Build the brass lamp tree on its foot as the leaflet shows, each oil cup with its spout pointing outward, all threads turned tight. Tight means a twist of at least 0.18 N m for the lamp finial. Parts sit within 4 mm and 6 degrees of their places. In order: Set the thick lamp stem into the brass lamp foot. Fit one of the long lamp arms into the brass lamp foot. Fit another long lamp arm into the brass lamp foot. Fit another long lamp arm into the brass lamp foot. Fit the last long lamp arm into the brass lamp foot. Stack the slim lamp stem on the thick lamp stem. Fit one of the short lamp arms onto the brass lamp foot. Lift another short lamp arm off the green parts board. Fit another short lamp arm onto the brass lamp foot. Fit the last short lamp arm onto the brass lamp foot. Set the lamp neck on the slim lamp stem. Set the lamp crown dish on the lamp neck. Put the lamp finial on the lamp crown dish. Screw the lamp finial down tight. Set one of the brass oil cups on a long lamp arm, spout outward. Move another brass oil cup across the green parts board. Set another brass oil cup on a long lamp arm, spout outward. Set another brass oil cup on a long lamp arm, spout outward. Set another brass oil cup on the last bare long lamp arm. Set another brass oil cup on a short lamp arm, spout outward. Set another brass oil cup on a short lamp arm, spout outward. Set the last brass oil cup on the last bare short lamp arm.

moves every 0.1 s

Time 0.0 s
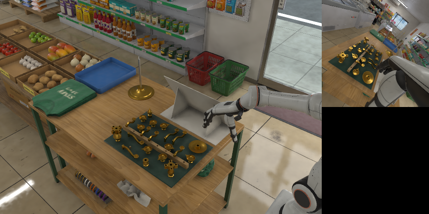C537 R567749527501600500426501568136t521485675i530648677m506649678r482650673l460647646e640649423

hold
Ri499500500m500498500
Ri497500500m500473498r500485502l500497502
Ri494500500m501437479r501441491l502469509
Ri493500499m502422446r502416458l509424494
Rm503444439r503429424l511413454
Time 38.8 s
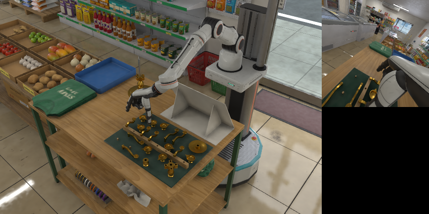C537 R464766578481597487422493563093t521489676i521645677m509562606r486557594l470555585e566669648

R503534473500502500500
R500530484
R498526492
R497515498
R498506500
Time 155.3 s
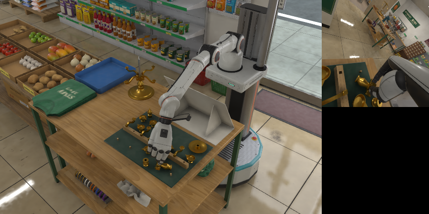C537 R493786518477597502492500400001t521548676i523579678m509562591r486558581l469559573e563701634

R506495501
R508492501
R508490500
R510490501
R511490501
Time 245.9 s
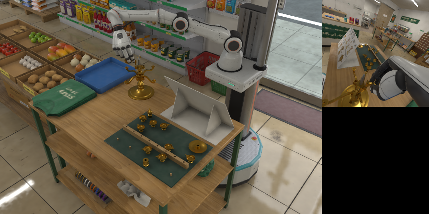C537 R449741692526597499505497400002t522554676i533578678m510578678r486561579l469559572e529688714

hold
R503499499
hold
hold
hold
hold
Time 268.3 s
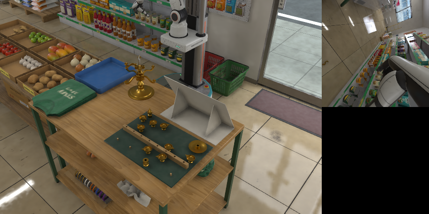C537 R450791999542582539426505567098t521484675i522644678m509562605r486557594l470555584e510666923

R501520499e500521500
R500520499e500520500
R500521499e499521501
R500520499e500521500
R501519499e501520500
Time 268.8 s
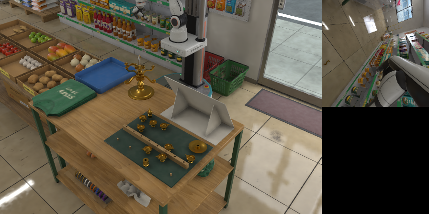C537 R450803999542582539426505567098t521484675i522644678m509562605r486557594l470555584e510677924

R501518499e501520500
R500518499e500520500
R500519499e500520500
R500519499e500520500
R501521499e499521501
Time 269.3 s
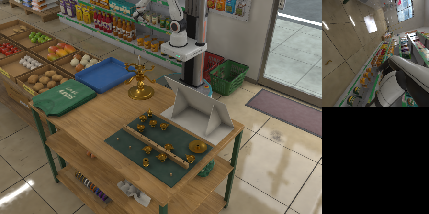C537 R450814999542582539426505567098t521484675i522644678m509562605r486557594l470555584e510688923

R501520499e500520500
R500519499e500520500
R500519499e500520500
R500518499e500520500
R501517499e501519499
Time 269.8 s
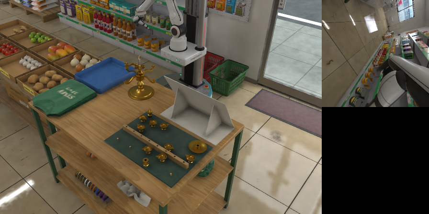C537 R450824999542582539426506567098t521484675i522644678m509562605r486557594l470555584e510699923

R500519499e500520500
R500520500e500521500
R500521500e500521500
R501520499e500521500
R501520499e500520500
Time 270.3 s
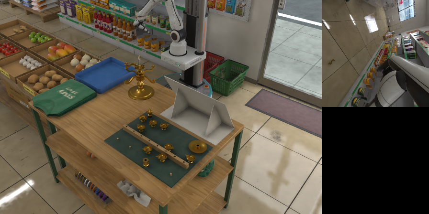C537 R450836999542582539426505567098t521484675i522644678m509562605r486557594l470555584e510710923

R500519499e500520500
R500519499e500520500
R500519499e500520500
R500519499e500520500
R500519500e500520500
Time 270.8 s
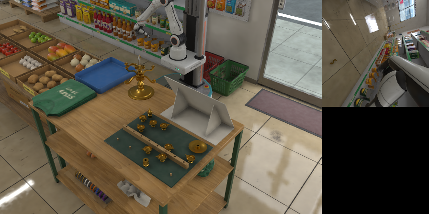C537 R450847999542582539426505567098t521484675i522644678m509562605r486557594l470555584e510721923

R501519500e500521500
R501519499e501520500
R500518499e501520499
R500516499e502520498
R500511499e503517498
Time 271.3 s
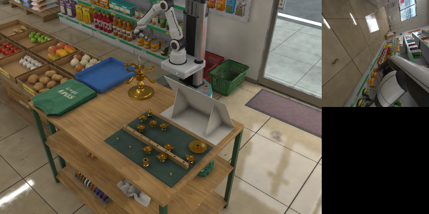C537 R450857999542582539426505567098t521484675i522644678m509562605r486557594l470555584e511732923

R500508499e502512499
R500505500e500507500
R500503500
hold
hold
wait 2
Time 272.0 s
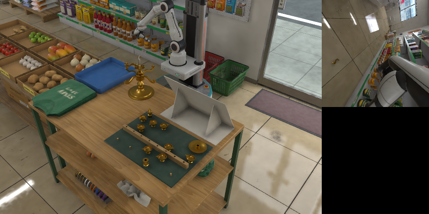C537 R450859999542582539426505567098t521484675i522644678m509562605r486557594l470555584e511736923

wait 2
R501503499e500504500
R501509499e500510500
R500516499e500517500
R500521500e499521501
R500526500e497523502
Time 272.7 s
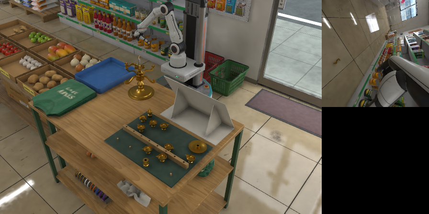C537 R450866999542582539426506567098t521484675i522644678m509562605r486557594l470555584e511742923

R500526499e498523502
R501521499e500521500
R501519499e501520500
R500519500e500520500
R500519500e500520500
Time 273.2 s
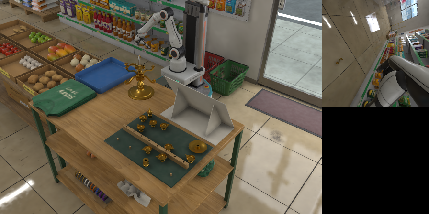C537 R450878999542582539426505567098t521484675i522644678m509562605r486557594l470555584e510754923

R500519499e500520500
R500520499e500520500
R500519499e500520500
R501519500e501520500
R501518500e501520499
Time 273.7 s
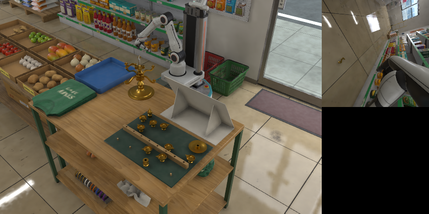C537 R450889999542582539426505567098t521484675i522644678m509562605r486557594l470555584e510765923

R500515499e502519498
R500508499e503514497
hold
R500499500
hold
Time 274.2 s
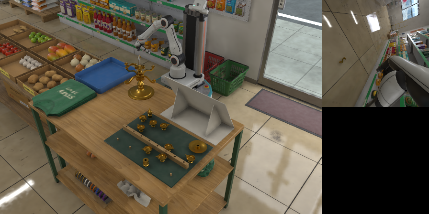C537 R450893999541582539426505567098t521484675i522644678m509562605r486557594l470555584e511771923

hold
hold
hold
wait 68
R495509500t500503501i500501499
R488521501t500509502i499498501
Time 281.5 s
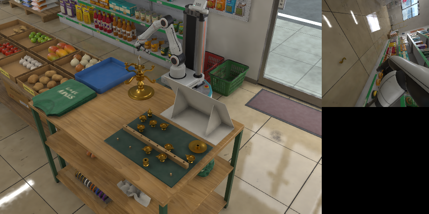C537 R449895999541582539426505567097t521484675i522643678m509562605r486557594l470555584e510771924

R481534503501498499500t500514501i499493500
R476543504503497498500t500515501i500491500
R473549503504495497500t500511500i500490500
R471552503505493497500t500510500i500490500
R471553503505493497500t500505500i500497500
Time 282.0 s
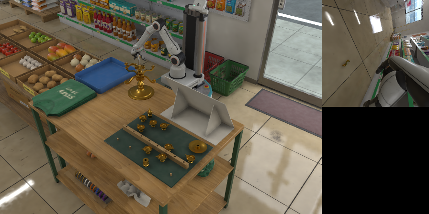C537 R436919999543578545422507563071t521504677i521630678m509562605r486557594l470555584e491785935

R471554503506492497500t500504500i500497500
R470554504506492497500t500499500i500501500
R470553503506492498500t500506500i500494500m500500499r500500499l500500499
R471553503506492498500t500501500i500500499m500500501r500501500l500500501
R471552503506491498500i500501500m500500501l500500501
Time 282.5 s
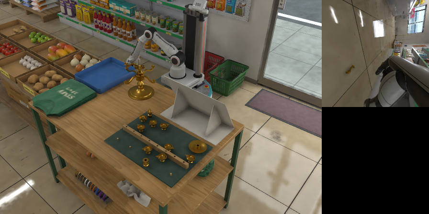C537 R421948999542571557416507553062t521510677i521624678m509562605r486557593l470555584e471810943

R471554504506491498500t500509500i500492500m500500498r500500498l501500499
R474551504506492499500t500499500i500498500m500500499r500499500l501500500
R478548505506492499500r500500501
R482541507505493500500m500500501l500500501
R487538508504494500500t500498500m500500501
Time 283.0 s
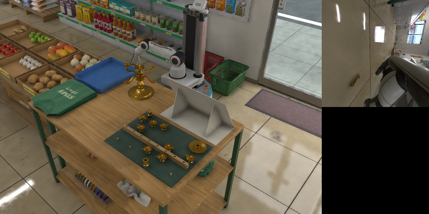C537 R408975999538563568410507543063t521509677i521624678m509562605r486557594l470555585e461839946

R491538509504495500500
R495536512503496501500
R499534515502497501500
R502528514
R503520511
